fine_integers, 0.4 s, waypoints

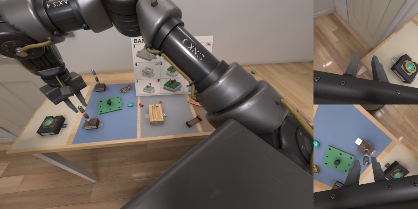R 536 24 138, 0 0 -100, -35 94 0, 27. L 578 340 107, 73 11 -67, 15 -99 0, 29. Base. Head -35 48. Camera 114 -45 490, 54 -39 -75, -58 -82 0
53558,2354,13793,-5576,30877,-63,2714,57768,34006,10713,-28076,-2198,-12472,2941,0,0,0,-6180,8437

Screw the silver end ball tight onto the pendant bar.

53555,2344,14368,-5557,30868,-80,3405,57769,34016,10710,-28073,-2196,-12471,2941,-4,-2,1,-6178,8437
